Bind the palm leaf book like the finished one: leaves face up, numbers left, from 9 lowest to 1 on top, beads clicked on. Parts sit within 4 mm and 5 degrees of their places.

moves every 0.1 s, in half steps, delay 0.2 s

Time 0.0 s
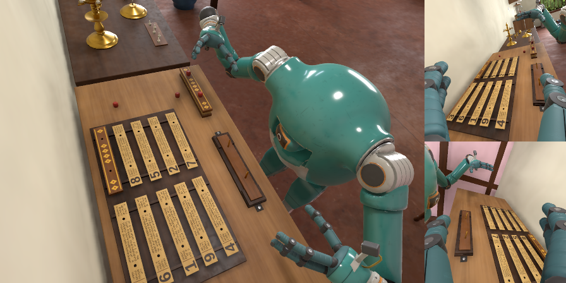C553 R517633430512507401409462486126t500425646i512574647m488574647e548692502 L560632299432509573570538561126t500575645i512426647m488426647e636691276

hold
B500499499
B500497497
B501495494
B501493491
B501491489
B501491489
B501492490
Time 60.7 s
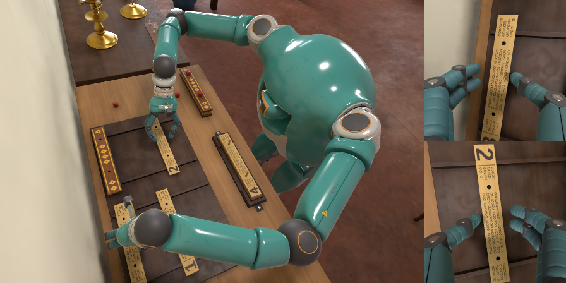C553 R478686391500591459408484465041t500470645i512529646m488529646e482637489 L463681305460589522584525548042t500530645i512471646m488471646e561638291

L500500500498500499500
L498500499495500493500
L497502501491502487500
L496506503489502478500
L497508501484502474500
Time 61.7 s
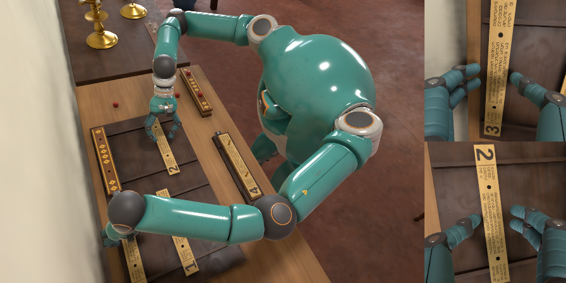C553 R478686391500591459408484465041t500470645i512529646m488529646e482637489 L463683305485599508590510543042t500530645i512471646m488471646e546631304

L502530501
L501530498
L500524500
L499512502500500500500
hold
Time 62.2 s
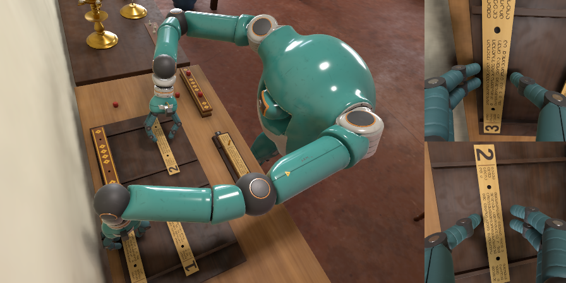C553 R478686391500591459408484465041t500470645i512529646m488529646e482637489 L463689305498600499591502541042t500530645i512471646m488471646e538631314

L500502500t500500501
hold
Lt500497501i500503501m500503501
Lt500495500i500504500m500504500
Lt500495500i500505500m500504500
Lt500499500i500501500m500501500
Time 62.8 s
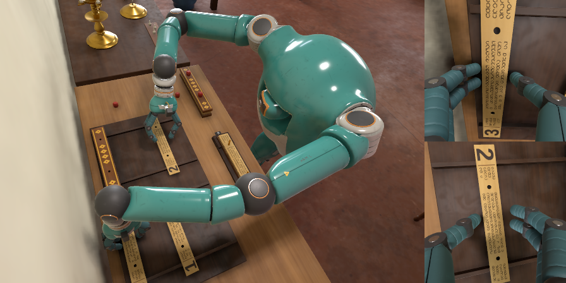C553 R478686391500591459408484465041t500470645i512529646m488529646e482637489 L463691305498600499591502541039t500529646i512473647m488473647e538632314

Lt500495499i500503500m500503500
Lt500494498i500504499m500504499
L498502499
L498492499t500495499i500504499m500504499
L500478500
L502458501
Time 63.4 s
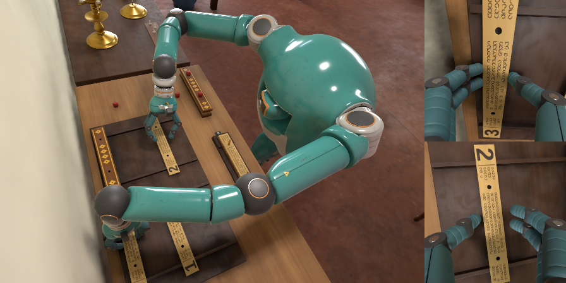C553 R478686391500591459408484465041t500470645i512529646m488529646e482637489 L463691305498600499591502541033t500525645i512476646m488476646e538632314

L507450504
L524458514
L545472525
L560482533
L576490541
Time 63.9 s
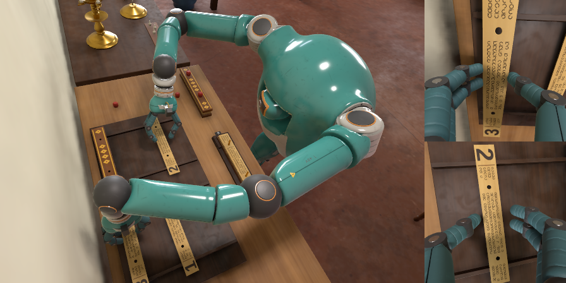C553 R478686391500591459408484465041t500470645i512529646m488529646e482637489 L465681307498600499591502541033t500525645i512476646m488476646e541628309

L584496547
L587498549
L586498551
L586498551
L586500551
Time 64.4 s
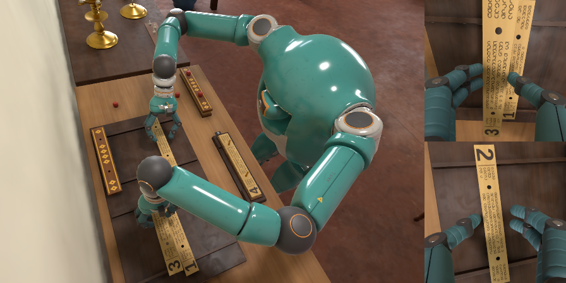C553 R478686391500591459408484465041t500470645i512529646m488529646e482637489 L488678319498600498591503541033t500525645i512476646m488476646e559629291

L585500553
L581498557
L578498562
L574498567
L567498572
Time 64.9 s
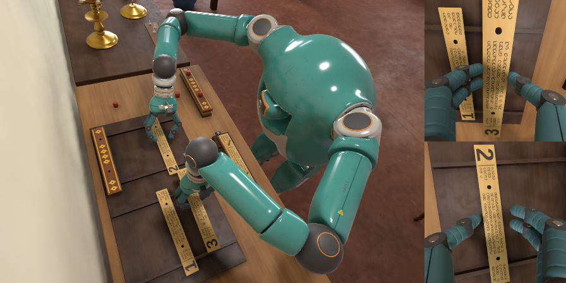C553 R478686391500591459408484465041t500470645i512529646m488529646e482637489 L511678334498600499591503541033t500525645i512476646m488476646e568630285

L561498578
L553498581
L546498586
L539500587
L529500580e441502549
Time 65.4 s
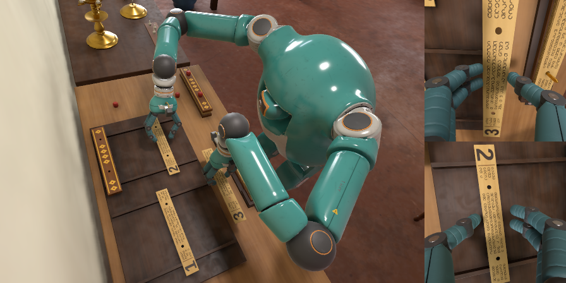C553 R478686391500591459408484465041t500470645i512529646m488529646e482637489 L527678353498600499591503541033t500525645i512476646m488476646e563632289

L517498563
L510498541
L504500518
hold
hold
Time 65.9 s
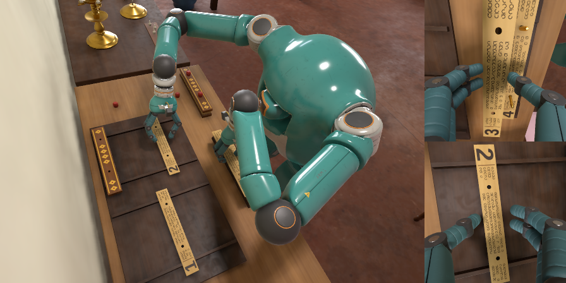C553 R478686391500591459408484465041t500470645i512529646m488529646e482637489 L534678372498600499591502541033t500525645i512476646m488476646e549633300

R501502498506500501500 L514502507
R501504498515500501500 L530502515
R500504496524498501500 L535504515500498500500e490486511
R500506496529498501500 L529504513498498499500e490472506
R500506496530498502500 L517508506e494484504
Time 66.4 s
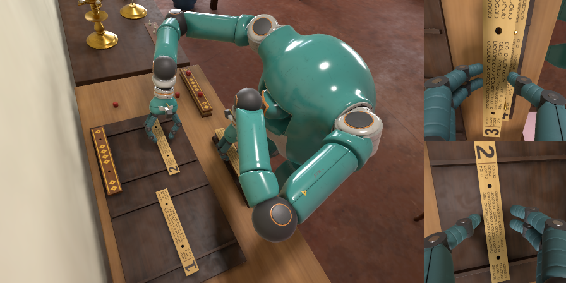C553 R478686391499594467408486463041t500470645i512529646m488529646e480636483 L538678374498600499591502541033t500525645i512476646m488476646e547632302

R500508496533496501500 L505512503
R500510496531496500500 L501514498
R499510497526498502500 L500514500
R500522500515498501500 L500518500
R500530500 L502520501
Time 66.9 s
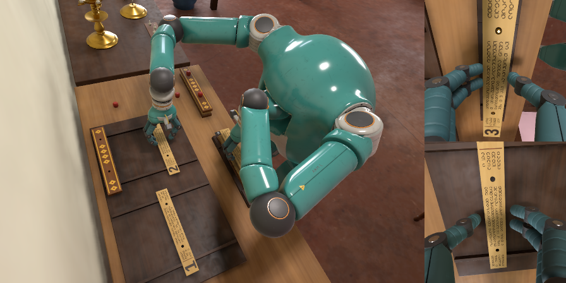C553 R478688390499600492409496458041t500470645i512529646m488529646e478634469 L541681375499600498591502542033t500525645i512476646m488476646e547631303

R500528500 L500520500
R500520500 L500518500
R500512500 L500512500
hold
hold
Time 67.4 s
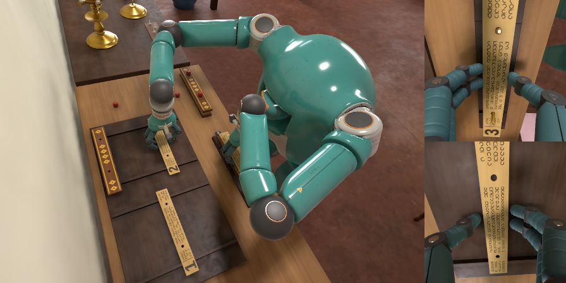C553 R478695390499600499410498457041t500470645i512529646m488529646e478636465 L541686375499600498591502542033t500525645i512476646m488476646e547634302

Rt500499500
Rt500503500i500497500m500496500 Lt500496499m500503499
Ri500496500m500495500 L500498500t500499500i500501500m500501500
Lt500501500i500499500m500499500
Rt500504500i500496500m500496500 L498496499t500502500i500498500m500498500
L498492499t500503500i500496500m500496500
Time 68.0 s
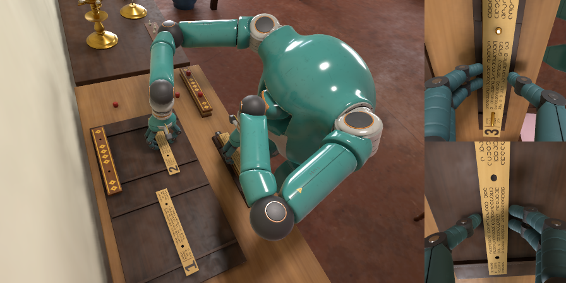C553 R478695390499600499410499457037t500471645i512526646m488526646e478636465 L542686375499600498591502542033t500526645i512476646m488475646e547635302

L500476500
Rt500501500i500499500 L497460496t500502500
Rt500504499i500497499m500496499 L483456476504500505500
R500502500 L467462450509498509500t500501500i500499500
R500492500t500505499 L457478431512498513500
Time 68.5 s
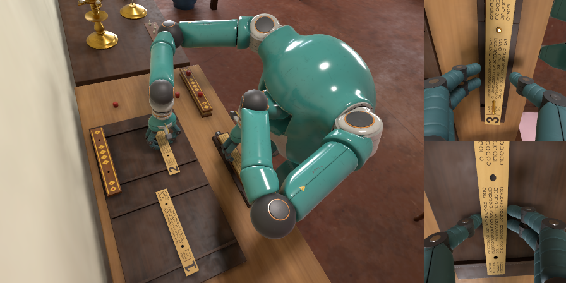C553 R478695390499600499410499457034t500473645i512524646m488524647e478636465 L541680375498600499591502541040t500529645i512472646m488472646e547631302

R500480500m500496499 L447492424511498514500
R500460500i500497500 L442500421511498514500
R504446500 L442502421511496514500
R529444504502502501500 L442502421511496514500e578492461
R556452508 L441502423511498514500
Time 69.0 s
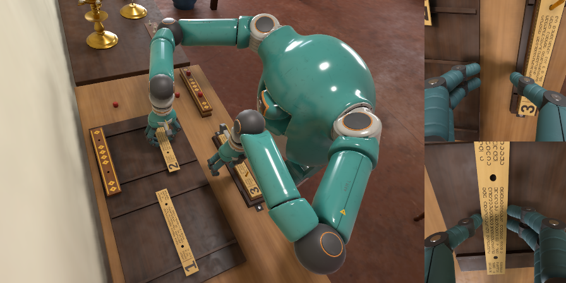C553 R478688390498600499410498457033t500474645i512524646m488523646e478634466 L527676355486599509589509544041t500530645i512471646m488471646e567628286

R579470509 L437500425509498513500
R594490505 L433502428509498513500
R598500496 L430502431509498513500
R597502486501502498500 L430504435509498513500
R596500475 L433514437508498511500
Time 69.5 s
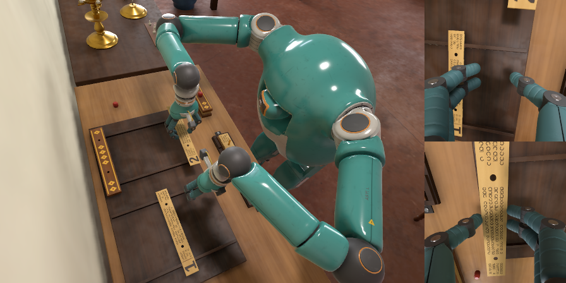C553 R500680391498600499409498458033t500474645i512524646m488523646e477630462 L508676333472594519587516547041t500530645i512471646m488471646e584628279

R593500467 L441524443506498510500
R588500455 L456526455505498507500
R582500445 L473524468503500504500
R574500439 L489514483501500503500
R566500437
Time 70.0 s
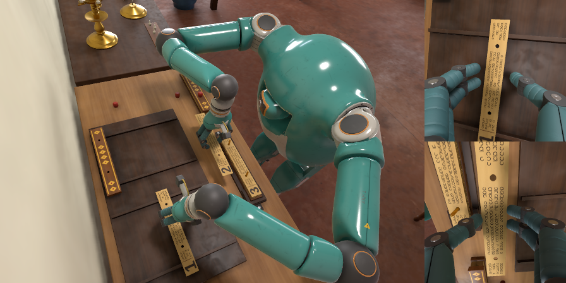C553 R525680381498600500409498459033t500474645i512524646m488523646e481631439 L493681319466591524585519549041t500530645i512471646m488471646e583633279

R550500447 L500500500
R532500463
R516500481
R505500496498502499500
hold
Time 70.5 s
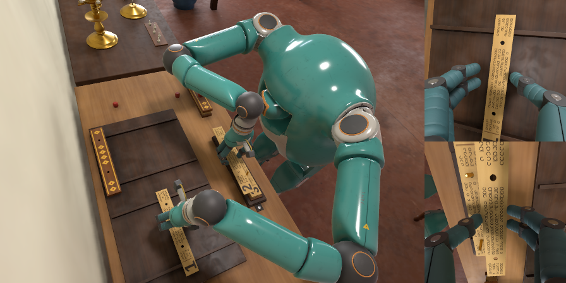C553 R537680369498600500409498459032t500474645i512524646m488523646e488631423 L493681318465591524585520549041t500530645i512471646m488471646e584634279

hold
R514500507498496499500 L500502500496500495500
R529502513496496498500 L497504501490502488500
R531504514496496498500 L496506503485502481500
R527506514496496498500 L497508501481502475500
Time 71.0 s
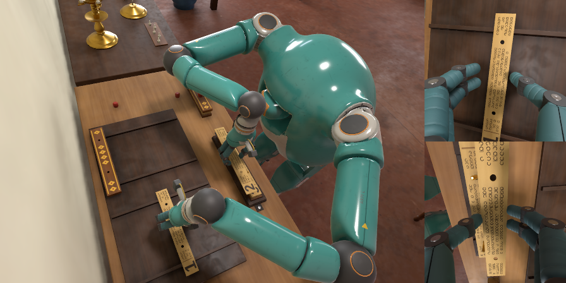C553 R539680370499600498409498458032t500474645i512524646m488523646e488631423 L493682318467592522585519549041t500530645i512471646m488471646e583633279

R516508508 L497510501480502474500
R505512503 L496510503480502474500
R500514500 L497510501481502475500
R500514500 L497512501482502478500
R500516500 L499522502488502487500
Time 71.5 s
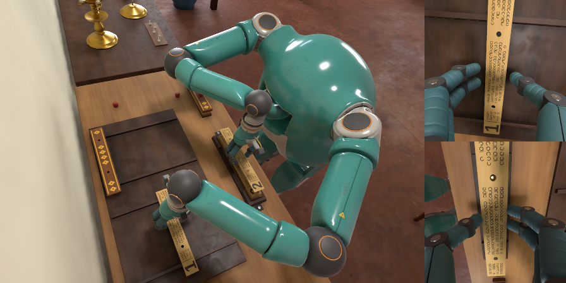C553 R544682372500600496410498456032t500474645i512524646m488523646e488633423 L493684318490599506589506545041t500530645i512471646m488471646e569632285

R500520500 L500530500496502495500
R500520500 L501530498
R500516500 L500522500
R500510500 L501512503
hold
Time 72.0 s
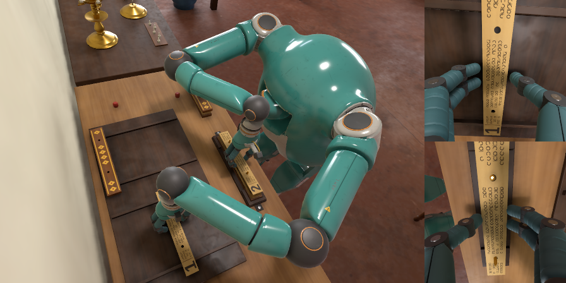C553 R544687372500600496410498456032t500474645i512524646m488523646e489636423 L493691318498600499590502543041t500530645i512471646m488471646e562633289

L500504500t500501500
L500504500
Rt500503499m500497499 Lt500496500i500504500m500504500
R498498499t500501500i500499500m500499500
R498496499t500499500i500501500m500501500 Li500504500m500504500
Rt500498500i500502500m500502500 Lt500495500i500504500m500504500
R500494500t500497500i500504500m500504500 Lt500498500i500501500m500501500
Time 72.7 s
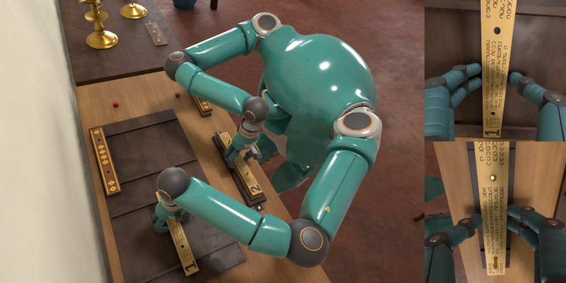C553 R544687372500600496410498456033t500473645i512524646m488523646e489637424 L493691318498600499590502543038t500528645i512473646m488474646e562634289

R500476500t500496500i500505500m500505500 Lt500494498i500503499m500504499
R495458502t500494500i500508500m500509500
R466456510495500502500 Lt500494499i500504499m500504499
R437466517490502502500 L500502500
R416480524487502503500 L500492500
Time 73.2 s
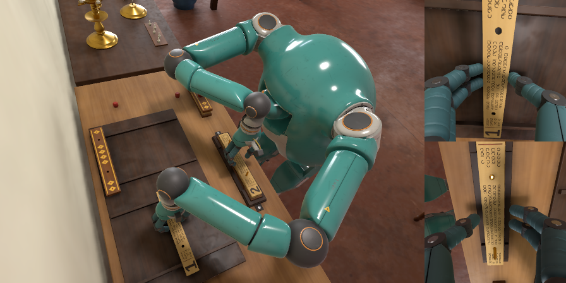C553 R544682372500600496410498456043t500469645i512529647m488529647e488634423 L493691318498600499590502543033t500526645i512476646m488476646e562634290

R406492526485502503500 L500478500t500496499
R402496524485502503500 L502456501
R401498522487502503500 L508444506
R401498517487502503500 L534452522
R400498512487504504500 L562466541
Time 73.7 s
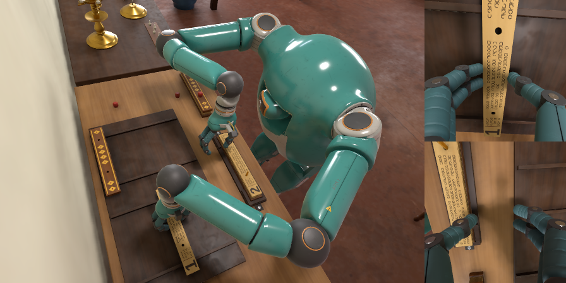C553 R521677378497599484409491459051t500466645i512533647m488534647e479632446 L493686318498600499590502543033t500526645i512476646m488476646e562631289

R402498508487504504500 L580484550e534484477
R400498503487502503500 L585492554501502498500
R403498497490502502500 L582496560
R403498493489502503500 L579498565501502498500
R401500488489502503500 L574500571
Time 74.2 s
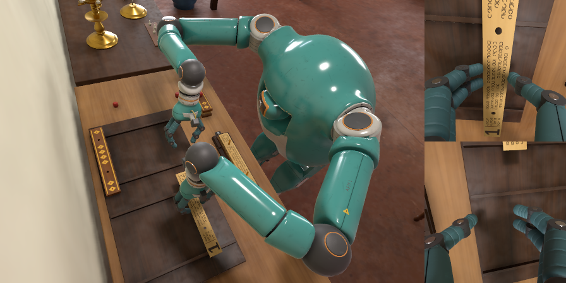C553 R494677380495596472409484462051t500466645i512533647m488534647e477633468 L510678329498600499590502543033t500526645i512476646m488476646e569627284

R402498486490502502500e501496507 L566498578
R403498484492502503500 L555498586
R402500481492502503500 L546498591
R403502480490502502500 L534498592500502500500
R404502482489502503500 L523498591
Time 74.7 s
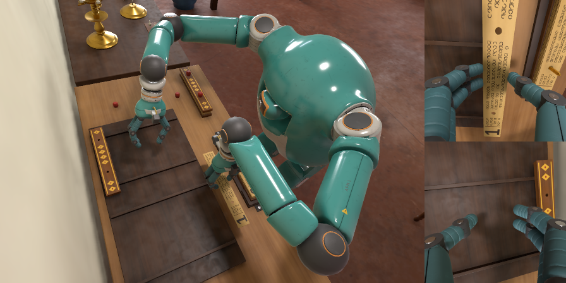C553 R466676377493593464408480466051t500466645i512533647m488534647e478632471 L528678350498600499591502542033t500526645i512476646m488476646e566627286

R406510486491502504500 L514500574
R413520489494502504500 L505500552
R434524493495500502500 L500500527
R457522496
R479514501
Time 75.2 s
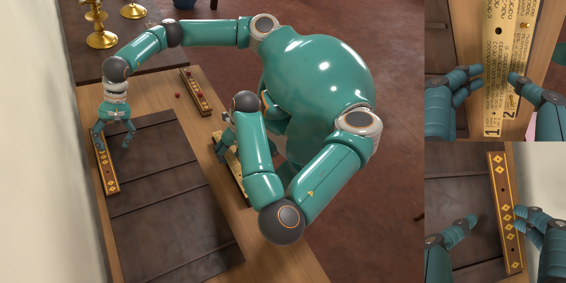C553 R440679373491590457408476469051t500466645i512533647m488534647e478635464 L534678371498600499591502541033t500526645i512476646m488476646e549630299

R496504500499502502500
R500500500
hold
L502502501
L516502508
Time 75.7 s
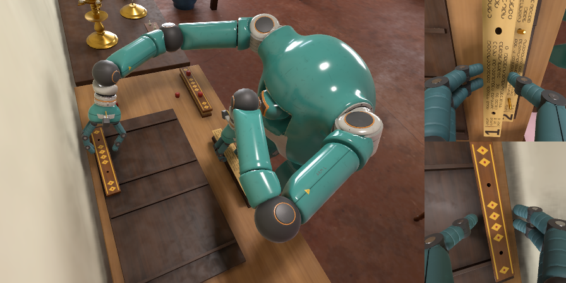C553 R435682372490589456408474469051t500466645i512533647m488534647e478636462 L534678372498600499591502541033t500526645i512476646m488476646e549630300

L531504514e493496510
L535504515498500499500
L529504515
L516508508
L505510503
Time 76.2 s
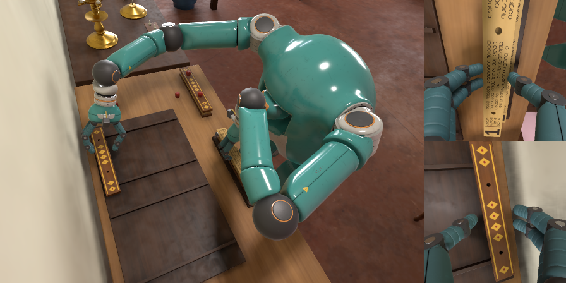C553 R434682372490589456408474469051t500466645i512533647m488534647e478636462 L539679374498600499591502541033t500526645i512476646m488476646e547630302

L502514501
L500514500
L500516500
L500518500
L500518500
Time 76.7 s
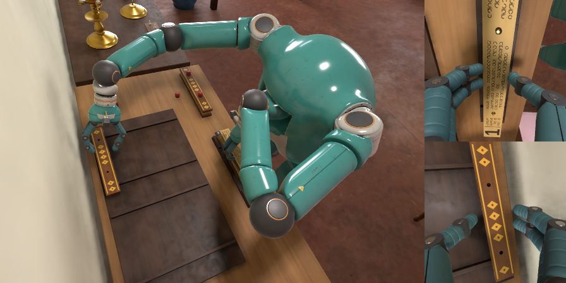C553 R435682372490589456408474469051t500466645i512533647m488534647e478636462 L541682376499600498591502541033t500526645i512476646m488476646e547632303

L500514500
hold
L500502500
hold
hold
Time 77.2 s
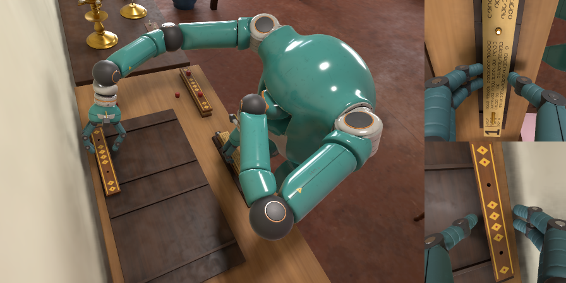C553 R435682372490589456408474469051t500466645i512533647m488534647e478636462 L541686376499600498591502541033t500526645i512476646m488476646e547635303

R496504498503496495500 Lt500498500i500502500m500502500
R493508496506492488500 L500498500t500499500i500501500m500501500
R491512495510490480500 L500496500t500502500i500498500m500498500
R489516495512486477500 L500492500t500503500i500497500m500497500
R490522493509486478500 L500476500t500504500i500496500m500496500
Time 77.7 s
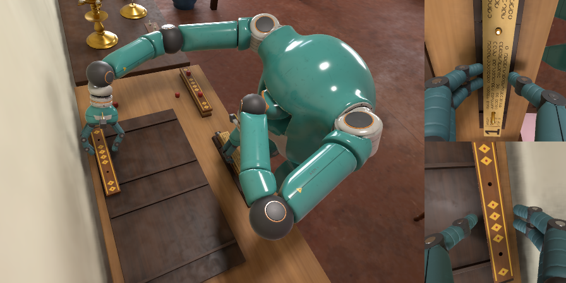C553 R434683372497591459408481465051t500466645i512533647m488534647e478636458 L541685376499600498591502541034t500526645i512476646m488476646e547635303

R494526495507490481500 L496458494t500508500i500492500m500492500
R496532498 L487448473500500504500t500510500i500490500m500489500
R497532501 L474448451503498508500i500491500
R497528501502500501500 L464456434503498511500
R500522500 L456466424503498513500
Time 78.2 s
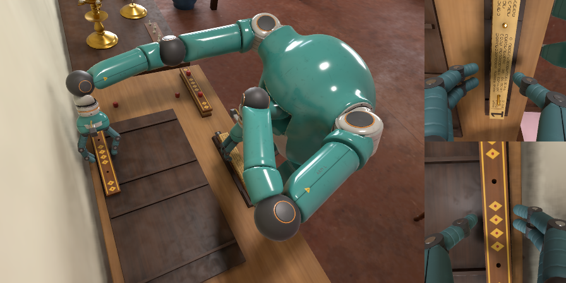C553 R432690371515593465410498456051t500466645i512533647m488534647e481633439 L539676372496600499591504541052t500536645i512467646m488466646e548629301

R500512500 L457474417503498513500
L461478413501498512500
L469478410501498512500
L479480409503498513500e595478459
L488482404503498513500e608474461
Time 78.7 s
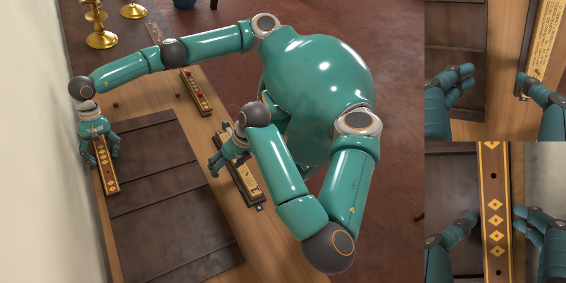C553 R432694371515593466410498456051t500466645i512533647m488534647e482635437 L528667350485599501589513543058t500538645i512463646m488463646e568623285

L498484402503498513500e615472469
L511486404502498514500e623464479
L522486408503498517500
L533488413504498518500
L537490418503498520500
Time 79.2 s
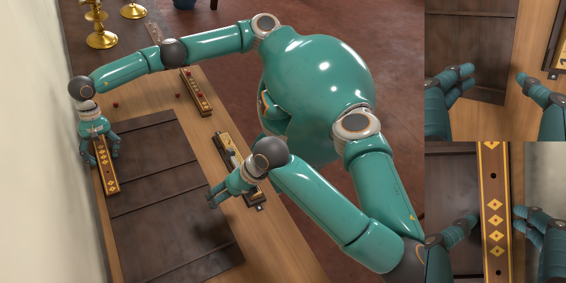C553 R432694371515593466410498456051t500466645i512533647m488534647e482635438 L528662324473596503586523545058t500538645i512463646m488463646e598615276

L528494436503498517500
L515498454502498514500
R498502499 L505500473
hold
hold
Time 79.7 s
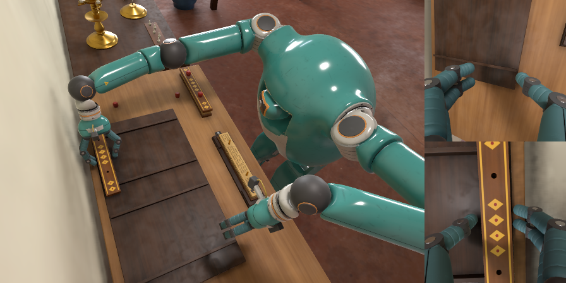C553 R432694371515593466410498456051t500466645i512533647m488534647e482635437 L534660306458591505581535547058t500538645i512463646m488463646e630599283

hold
Rt500504500i500495500m500495500
hold
Ri500495500m500495500
Rt500504500i500495500m500495500
Rt500504500i500495500m500495500
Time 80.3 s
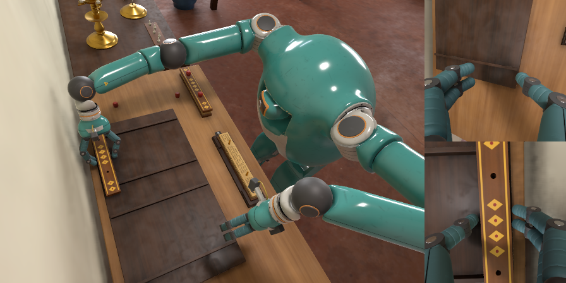C553 R432694371515593466410498456046t500468645i512531647m488531647e482635437 L534660306458591505581535547058t500538645i512463646m488463646e630599283

Rt500504500
Rt500502500i500498500m500498500
Rt500508498i500494498m500494498
Rt500514496i500490497m500490497
Rt500515496i500489497m500489497
R500494500t500516496i500488497m500488497
R500484500
R500468500
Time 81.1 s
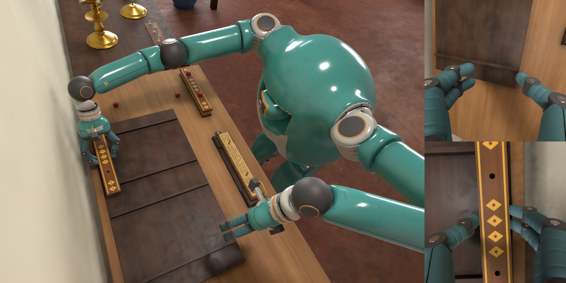C553 R432694371515593466410498456037t500472645i512526646m488526646e482635437 L534660306458591505581535547058t500538645i512463646m488463646e630599283

R502452501
R513444502
R533448510
R552458517
R569476524
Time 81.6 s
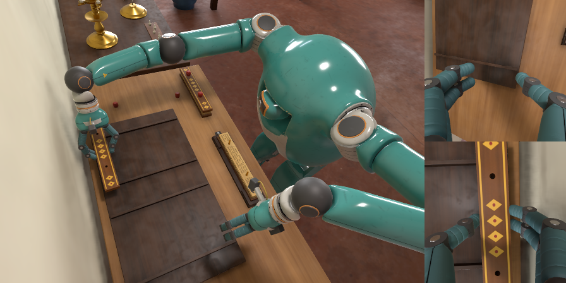C553 R434683371514593466410498456037t500472645i512526646m488526646e479631445 L534660306458591505581535547058t500538645i512463646m488463646e630599283

R581492526
R590498526500502500500
R595498526
R596500527
R595500528499500497500
